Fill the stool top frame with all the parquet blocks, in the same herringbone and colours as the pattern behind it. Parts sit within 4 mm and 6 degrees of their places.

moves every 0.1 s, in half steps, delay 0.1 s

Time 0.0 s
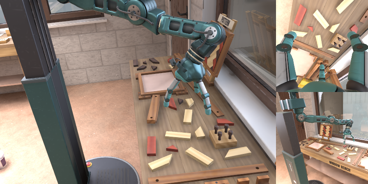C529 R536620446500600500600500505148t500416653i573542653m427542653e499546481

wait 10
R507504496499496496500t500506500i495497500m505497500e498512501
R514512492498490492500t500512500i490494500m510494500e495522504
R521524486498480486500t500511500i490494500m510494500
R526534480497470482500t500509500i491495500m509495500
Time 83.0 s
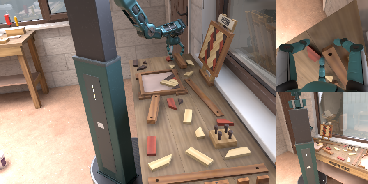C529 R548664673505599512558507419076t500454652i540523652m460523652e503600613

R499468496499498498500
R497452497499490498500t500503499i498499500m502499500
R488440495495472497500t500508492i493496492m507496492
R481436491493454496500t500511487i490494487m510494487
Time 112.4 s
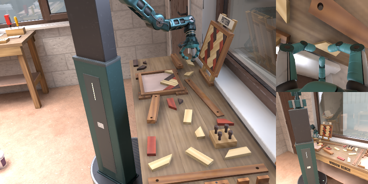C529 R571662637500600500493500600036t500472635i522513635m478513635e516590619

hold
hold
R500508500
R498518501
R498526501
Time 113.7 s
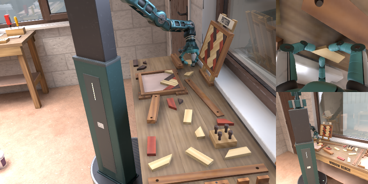C529 R571670637500600500493500600039t500473637i524514636m476514637e519586621

Rt500501498i495497497m505497497
R500502500t500502498i494497496m506497496
Rt500502499
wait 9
R500498500
R498494499
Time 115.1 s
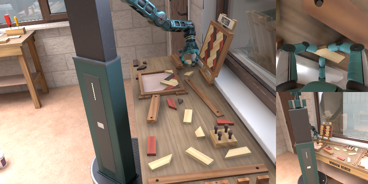C529 R571670637500600500493500600035t500476635i524514636m477514636e519586621

R496486499
R491474498
R489460497501502498500
R483444499505502495500
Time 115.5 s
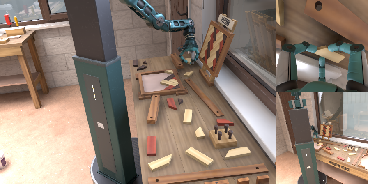C529 R569666637500600500493500600035t500476635i524514636m477514636e516589619

R483430505509504489500
R490426515517502479500
R497424528524500466500
R497418540534502457500
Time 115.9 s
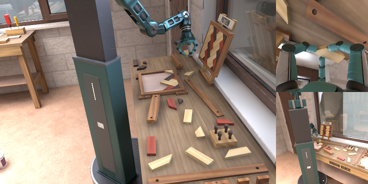C529 R567652639512599509495492599035t500476635i524514636m477514636e507598614

R493412550543510455500
R485416556553522460500
R476426563562532470500
R465446562565538486500
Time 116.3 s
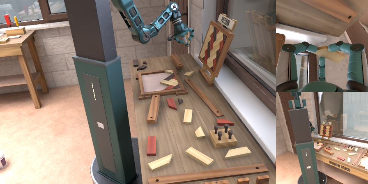C529 R566634650543583536498461592035t500476635i524514636m477514636e495605608

R460466557565540503500
R452494551559542519500
R444522545550544532500
R440554531532540539500
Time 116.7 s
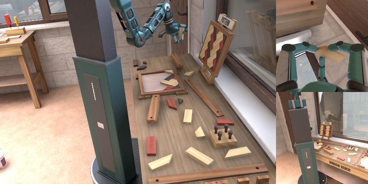C529 R557629662553565553526427564035t500476635i524514636m477514636e488608604

R443578518514532542500
R455580504500520537500
R470570496491510527500
R484554494490504517500
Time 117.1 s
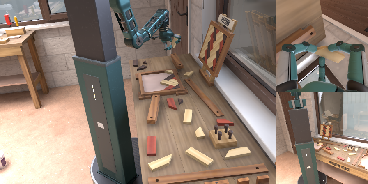C529 R546644665546575549556434549035t500476635i524514636m477514636e484609602

R491540496494502510500
R497520497
hold
R500500500
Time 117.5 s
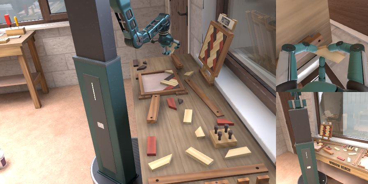C529 R544651665542579545561439550035t500476635i524514636m477514636e484609602

hold
B499500499
B494500492
B483500479
R499498496 B470501462
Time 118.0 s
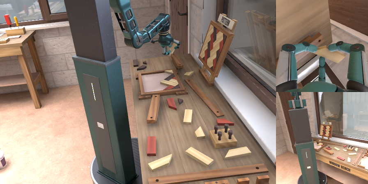C529 R544651664542579545561439550035t500476635i524514636m477514636e484609602

B458502447
R497494490 B448503435
B441504428
R499498496 B438505423
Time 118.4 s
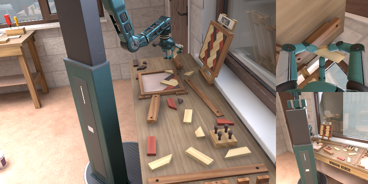C529 R546651639547579539567439542035t500476635i524514636m477514636e478609586

B437505423
B439505427
B443504432
B451503441
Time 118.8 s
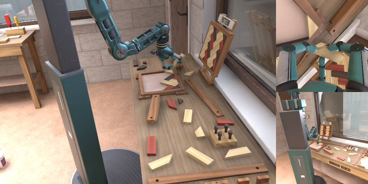C529 R540651598555579528575439526035t500476635i524514636m477514636e463609561

R501500504 B461502454
B472502466
R504502507 B485501482
hold
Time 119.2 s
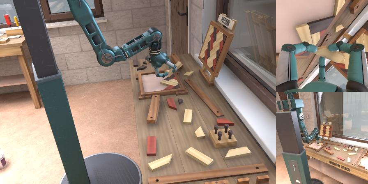C529 R532650572558579520578439515035t500476635i524514636m477514636e450609547

R504504505
hold
hold
hold
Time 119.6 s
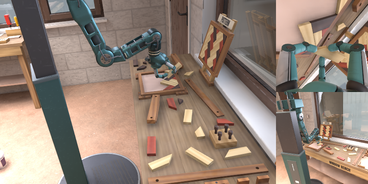C529 R532651572558579519578439514035t500476635i524514636m477514636e449609547

hold
hold
hold
R503492510504504499500
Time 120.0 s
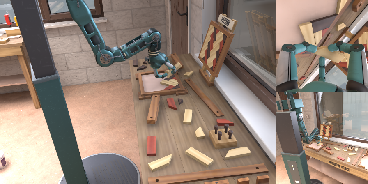C529 R531651572558579519578439514035t500476635i524514636m477514636e449609547

R505482519508510500500
R506476536514520504500
R507476554521530509500
R503484572524540520500
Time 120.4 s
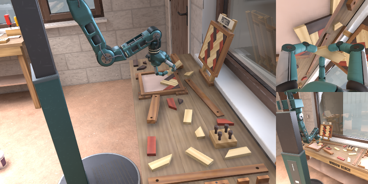C529 R532648575559578519579439505035t500476635i524514636m477514636e451608548

R497494580526548532500
R487506578521548544500
R477514573514546550500
R469520567503542555500
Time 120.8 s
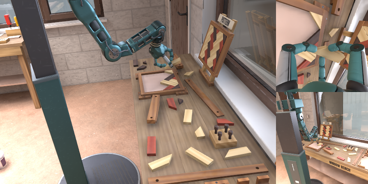C529 R531647591547587515586459469035t500476635i524514636m477514636e459605554

R465524562497538557500
R469526554493534550500
R476526546490528540500
R484528533493522527500
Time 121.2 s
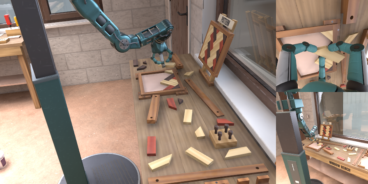C529 R524652604514599505583491445035t500476635i524514636m477514636e471597562

R490528524496516516500
R494524510500510506500
R499514504501504502500
R500508500
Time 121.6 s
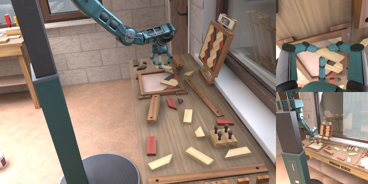C529 R521657609500600500576500435035t500476635i524514636m477514636e476592567

hold
hold
hold
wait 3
R500504500
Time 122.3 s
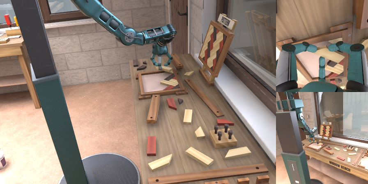C529 R521658609500600500576500435035t500476635i524514636m477514636e476591567

R500510500498500501500
R500516500
R500516500
R499514498499500498500
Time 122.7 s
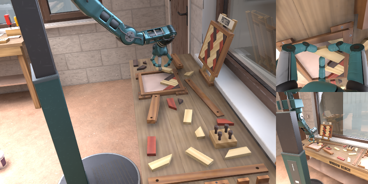C529 R521660609500600499576500435035t500476635i524514636m477514636e477591568

R500512500
R500516500
R500516500
R502514501
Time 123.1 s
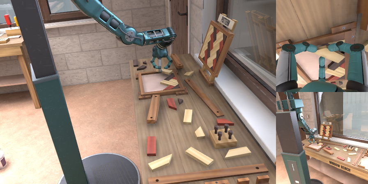C529 R521663609500600499576499435035t500476635i524514636m477514636e477591568

R507510502
R509504504
R507500502
R505500503
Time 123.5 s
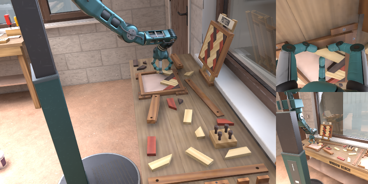C529 R522666610500600499576499435035t500476635i524514636m477514636e479588569

R502500501i496498498m504497498
R502498501500500500500i498499499m502499499
Rt500499500i501500500m499500500
Ri502501500m499501500
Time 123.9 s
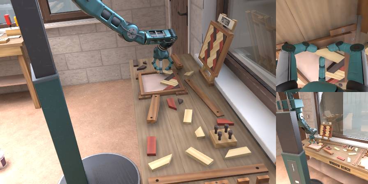C529 R522666610500600499576499435035t500476635i524514636m476514637e480588569

Rt500498500m498501500
Rt500496500i503502500m497501500
Rt500494502i504502501m496502501
Rt500494502
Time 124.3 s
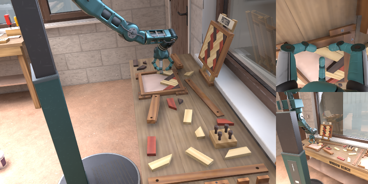C529 R522665610500600499576499435040t500474635i525515636m475515637e480587569

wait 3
Rt500499500
hold
hold
R499492498500502500500
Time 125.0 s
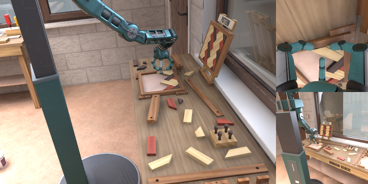C529 R522665610500600499576499435049t500467637i528516637m472516638e480587569

R498482494500504500500
R498472486500508500500
R496466472500514500500t500499502i501501501m499501501
R492458450500526500500
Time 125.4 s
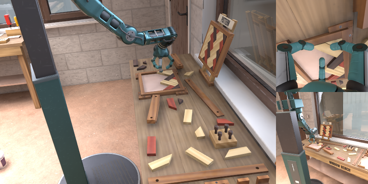C529 R522661608500600499573499432049t500467637i528516637m472516638e478590568

R488456429500540500500
R485460409500552500500
R483464395500558500500
R481472389500562500500
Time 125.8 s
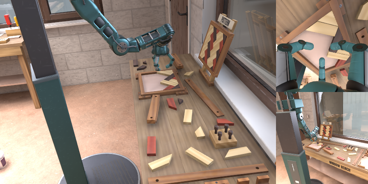C529 R520653592500600499549499413051t500466639i529517638m471517638e468600557

R483476386500564500500
R483482386498564501500
R483484386498564501500
R482488385498564501500
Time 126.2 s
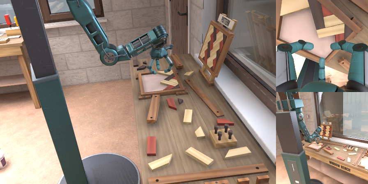C529 R516648569500600499506499400051t500466639i529517638m471517638e455607545

R482490385500564500500
R482494385500564500500
R482496385498564501500
R483498386498564501500
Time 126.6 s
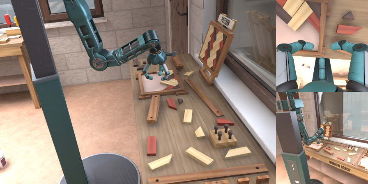C529 R512646545500600500460500408051t500466639i529517638m471517638e445610539

R483498386498564499500
R484500384498564499500
R484502384498564501500
R484504384498564501500
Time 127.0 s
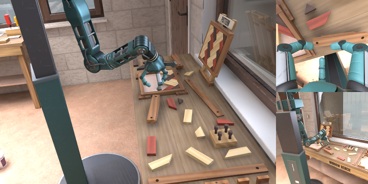C529 R509645521500600500423501436051t500466639i529517638m471517638e439611536

R482506385498564501500
R482510385498564501500
R484512384498564501500
R484516384498564501500
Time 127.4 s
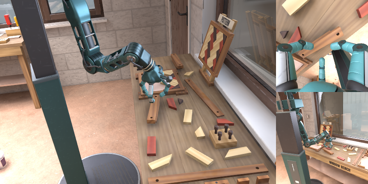C529 R505647497500600501403500477051t500466639i529517638m471517638e439611532

R484518384498564501500
R485522386498562501500
R486526390498560501500
R487534400498556501500
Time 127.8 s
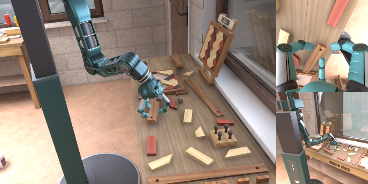C529 R501651473500600501403500523051t500466639i529517638m471517638e441609526

R488538414496548501500
R493540438496534501500
R497538459498522501500
R499530482
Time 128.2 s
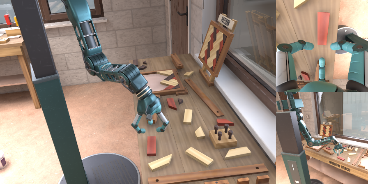C529 R499659457500600501414500552051t500466639i529517638m471517638e444607519

R500518492498504501500
R500510500
hold
hold
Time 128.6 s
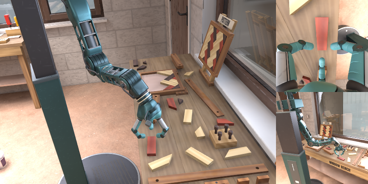C529 R499662455500600500416500555051t500466639i529517638m471517638e445607518

hold
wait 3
R500506500
R499516498
R499526498500498500500
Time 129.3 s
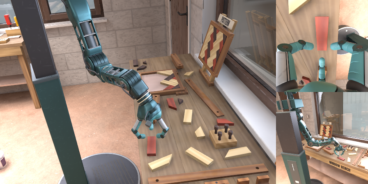C529 R499663455500600500416500555051t500466639i529517638m471517638e444607518

R499528498
R500526500
R500522500
R500514500
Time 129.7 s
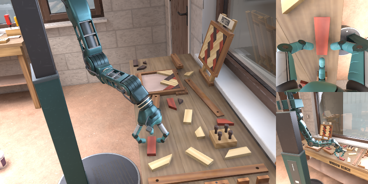C529 R499669455500600500416500554051t500466639i529517638m471517638e445607518

R500508500t500503498i497498498m502499498
Rt500506498i495497498m504498498
Rt500505498m504498498
Rt500502499i496497499m504498499
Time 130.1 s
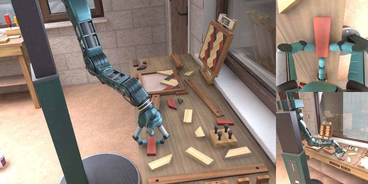C529 R499670455500600500416500554044t500470637i526515637m473516637e445607517

Ri496498500m505497500
Ri496498500
Rt500505500i496498500m504498500
Rt500502500i500500501m501500500
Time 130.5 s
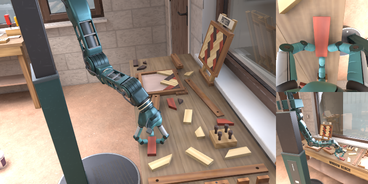C529 R499670455500600500416500554037t500471637i522513637m478513637e445607517

Rt500502499i497498498m503499498
Rt500503498i496497497m503498498
R500498500
R501486502
R500472508500496500500
R502454522500486500500
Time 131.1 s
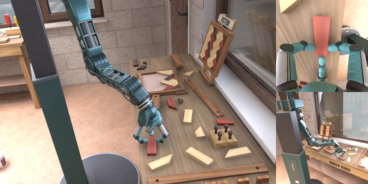C529 R499668455500600500416500554036t500472637i523513637m479512636e445607518

R505444540500476500500
R511438568500462500500
R513442592500450500500
R515450606500442500500
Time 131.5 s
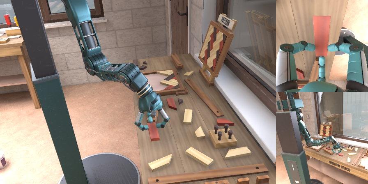C529 R500657466500600499406500535036t500472637i523513637m479512636e443608522

R515460612502436501500t500503498m501500500
R515470614502434501500
R516476616502434501500
R516480618502434499500
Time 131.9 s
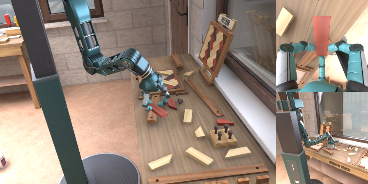C529 R503649489500600499400500490036t500472637i523513637m479512636e439610529

R516484618502434499500
R517488620502434501500
R517492620502434501500
R517496620502432499500
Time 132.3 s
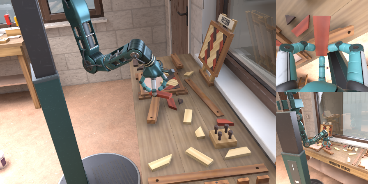C529 R506646513500600499416499446036t500472637i523513637m479512636e438611534

R517498620502432499500
R517500620502434501500
R517504620502432501500
R517508620502432499500
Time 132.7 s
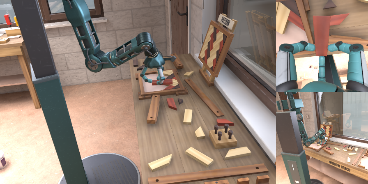C529 R510645538500600499451499413036t500472637i523513637m479512636e440611537

R517512620502434499500
R517516620502434501500i496496497
R518522617502434501500i496496497
R517528605502440501500i496496497
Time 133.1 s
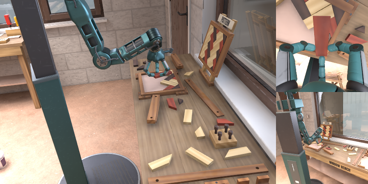C529 R513648563500600499497499400036t500471637i523513637m479512636e448609542

R513532590502450499500i496496497
R509534568502464499500i496496497
R505534546502476499500i496496497
R503528524502486499500i496496497
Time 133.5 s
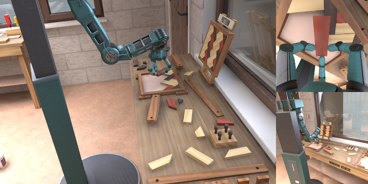C529 R515655580500600499529499404036t500471637i522513637m479512636e456607548

R503518510502494499500i496496497
Ri497496497
Ri497496497
Ri497496497
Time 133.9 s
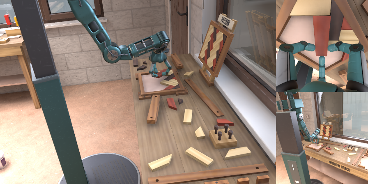C529 R515658582500600500534500406036t500471637i522513636m479512636e458606549

Ri497496498
Ri497496498
Ri497496498
Ri496496498
Ri496496498
Ri496496498
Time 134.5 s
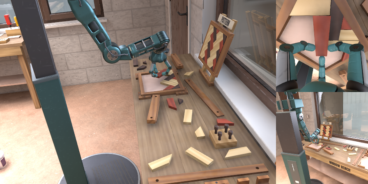C529 R515658582500600500533500406036t500471637i523513636m479512636e458606549

Ri497496498
R500502500i497496497
R500506500501500502500i497496497
R501510498501498502500i497496498
